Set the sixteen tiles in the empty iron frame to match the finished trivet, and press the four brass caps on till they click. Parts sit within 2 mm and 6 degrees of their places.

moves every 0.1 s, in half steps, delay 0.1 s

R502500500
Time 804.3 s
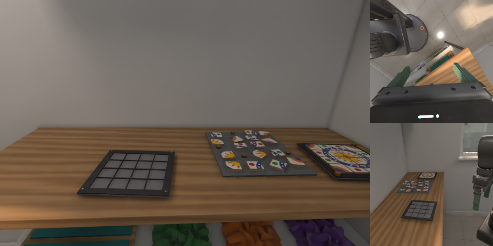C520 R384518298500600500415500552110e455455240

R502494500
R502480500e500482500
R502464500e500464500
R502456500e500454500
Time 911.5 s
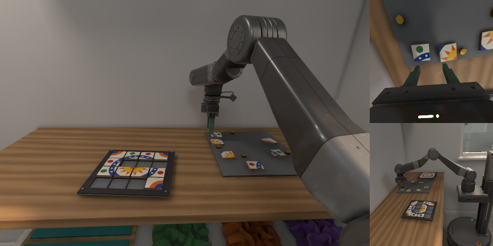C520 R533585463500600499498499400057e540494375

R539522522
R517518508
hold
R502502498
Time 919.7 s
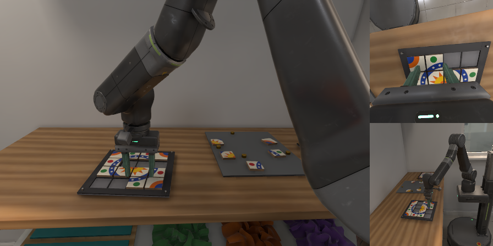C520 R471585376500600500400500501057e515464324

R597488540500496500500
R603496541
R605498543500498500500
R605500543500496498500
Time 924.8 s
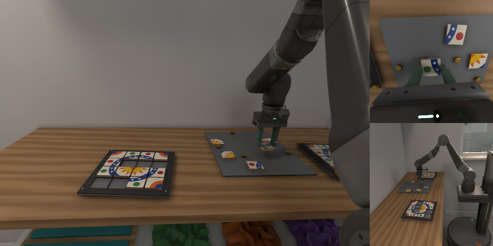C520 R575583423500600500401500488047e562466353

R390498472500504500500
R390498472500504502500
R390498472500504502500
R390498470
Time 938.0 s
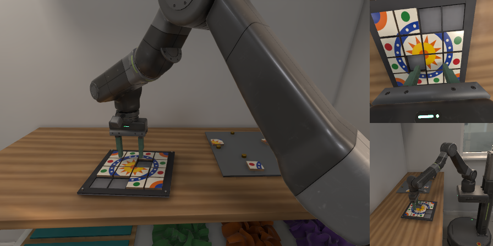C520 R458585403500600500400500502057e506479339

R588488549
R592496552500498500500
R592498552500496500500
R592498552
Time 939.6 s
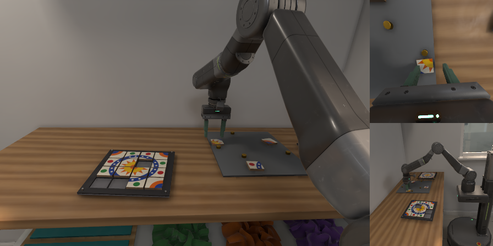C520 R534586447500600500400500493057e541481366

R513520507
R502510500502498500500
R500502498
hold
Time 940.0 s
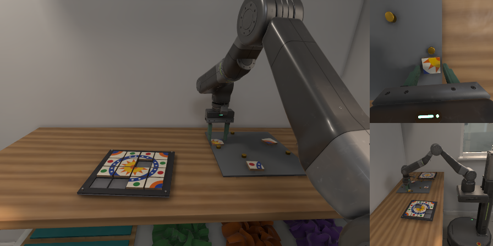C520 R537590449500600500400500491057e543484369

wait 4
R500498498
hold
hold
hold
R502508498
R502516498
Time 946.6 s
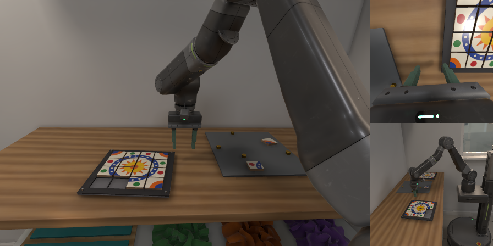C520 R504583416500600500400500493057e528469346

R605498543500494498500
R605498543502494498500
R605498541502492500500
R607498541500492500500
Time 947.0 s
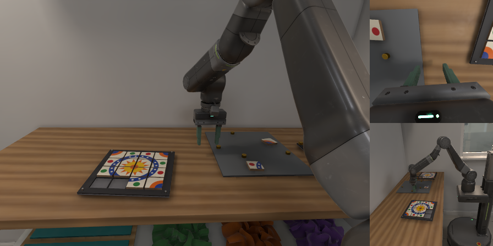C520 R526583426500600500401500487057e538469351

R607498543500494498500
R605500543500494498500
R605500543500494500500
R605498543502494500500
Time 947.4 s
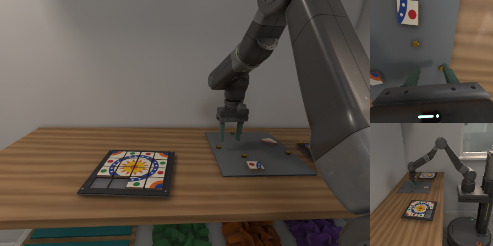C520 R549583435500600499402500482057e548472358

R605498543502492500500
R603500541500492500500
R603500543500494498500
R605500543500494498500
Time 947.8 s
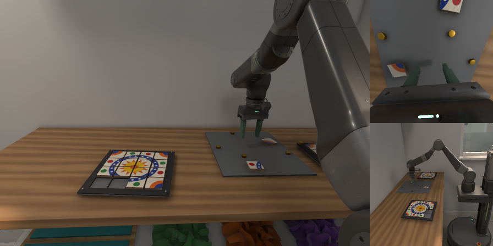C520 R571583444499600499403499477057e559476365

R603504541502492500500
R588516535502492500500
R569526527500494500500
R540526516500494498500
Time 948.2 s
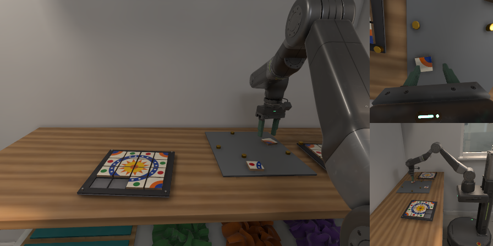C520 R592586453500600500404500471057e570484372

R515520504502494498500
R500510500
hold
hold
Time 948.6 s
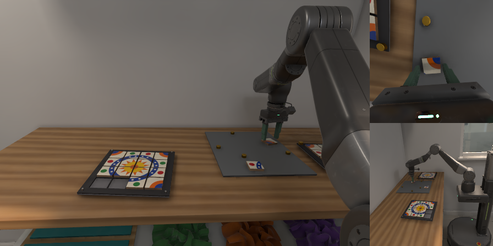C520 R595590454500600500405500468057e573488375

hold
R498510496
R498520496500502500481
R500516498
R500504498
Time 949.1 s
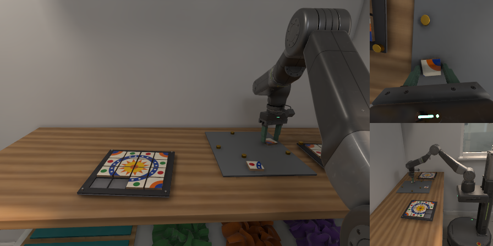C520 R595593454500600500405500469057e573489376

hold
hold
hold
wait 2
R500482498
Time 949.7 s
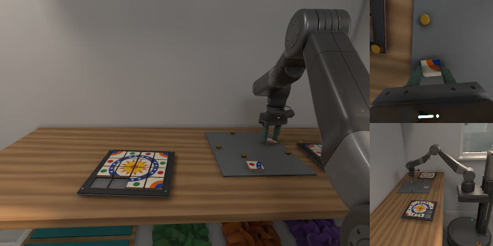C520 R595593454500600500405500469047e573489376

R494464497
R472456485500502500500
R446462470500504500500
R421472458500506500500
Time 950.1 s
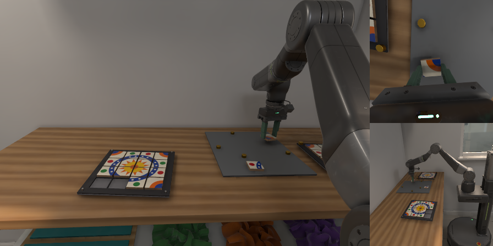C520 R592586452500600500405500470047e571486373

R406484450500506500500
R400494447500506500500
R400498447
R402498446498504502500
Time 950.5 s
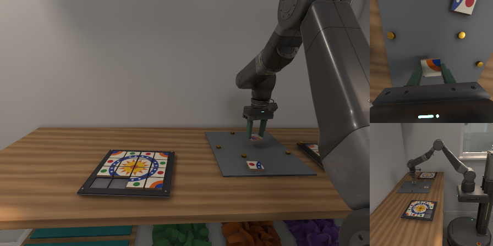C520 R572584442501600500403501474047e562476365

R402498446498506502500
R400498447500506500500
R400498447500506500500
R402498446500506500500
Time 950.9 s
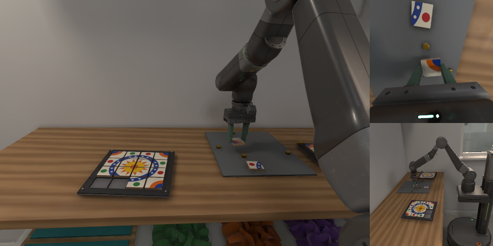C520 R550584431501600500402501478047e552470357

R402498448500506502500
R402498446500506502500
R402498446498506500500
R402498448500504500500
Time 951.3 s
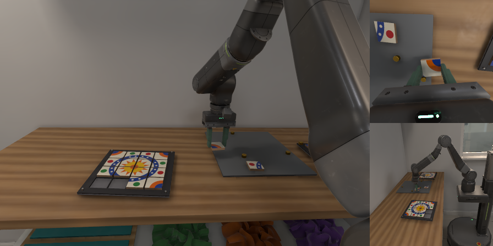C520 R529584420500600500401500483047e542467350

R402500448500504500500
R402498446500506502500
R402498446500506502500
R402498446500506502500
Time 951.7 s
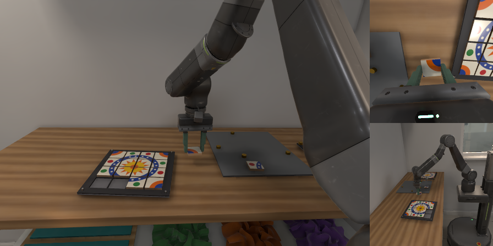C520 R507584409501600500401501487047e532466343

R402498446498506500500
R404498448498506500500
R404498448500504502500
R402498446500504502500
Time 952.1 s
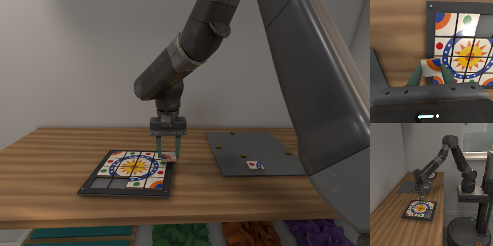C520 R486584398501600500400501491047e522466337

R402498446500506502500
R402498448500506502500
R404498446500506500500
R404500446500506500500
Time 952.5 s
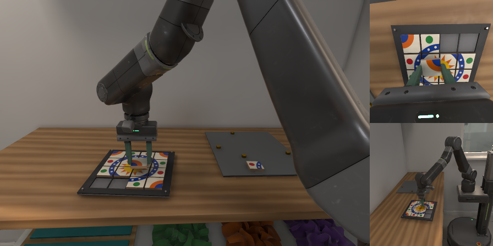C520 R464584387500600500400500495047e513469331

R404502448500506502500
R415508455500506502500
R432516463
R461520476500504502500
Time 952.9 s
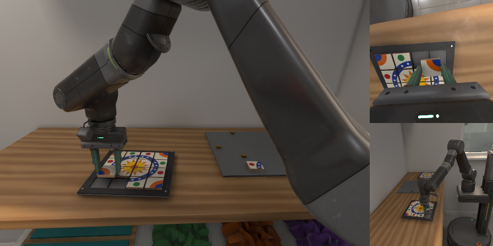C520 R445585377501600500400501500047e502474326

R485518490500506502500
hold
R502502500
hold
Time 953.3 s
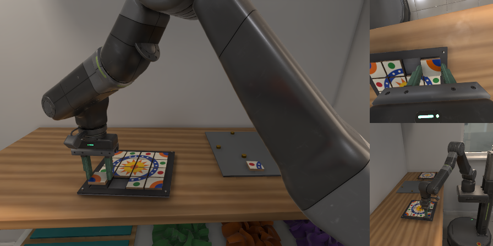C520 R441589375500600500400500502047e498477325

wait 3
R502504498
R502512498
R502514498
R502510498
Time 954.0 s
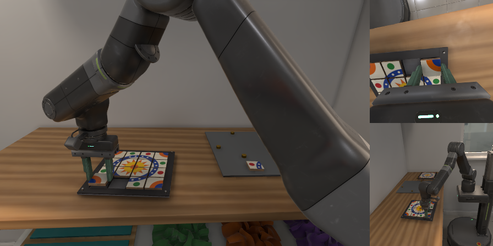C520 R441590375500600500400500502047e498477325

R502506498
hold
hold
hold
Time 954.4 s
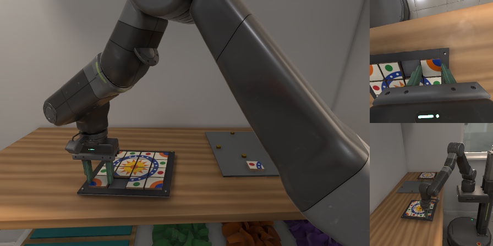C520 R441592375500600500400500502047e497478326

R500498500500500500510
hold
hold
hold
hold
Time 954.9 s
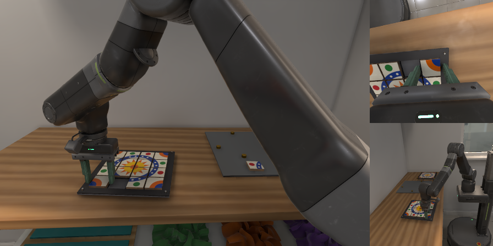C520 R441592375500600500400500502057e497478326

R504498498
hold
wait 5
R504498500
hold
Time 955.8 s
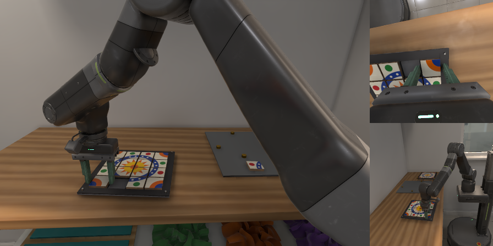C520 R441592375500600500400500502057e497478326

hold
hold
R502482498
R508468499
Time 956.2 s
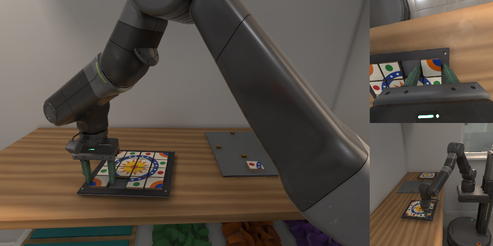C520 R441592375500600500400500502057e497478326

R533464506
R564470515
R591478520
R603488523
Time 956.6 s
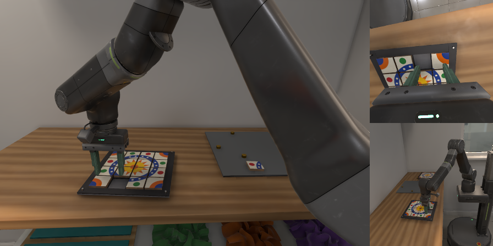C520 R450585377500600500400500502057e503473325

R609496524
R611498524
R611498524500498500500
R609498524
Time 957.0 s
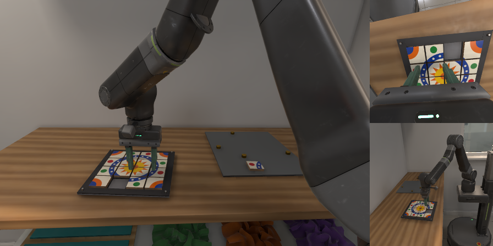C520 R473584383500600500400500502057e515465327

R609498524
R609498524
R611498524
R611498524
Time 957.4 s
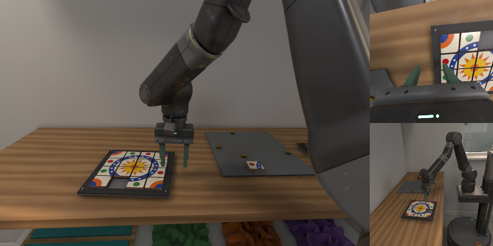C520 R496584388499600500400499501057e526461330

R611500524
R609498524
R609498524
R609498522
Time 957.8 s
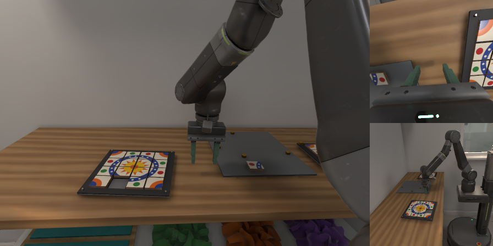C520 R520584394499600500400499501057e537458333

R611498524
R609498524
R609502524
R607504523
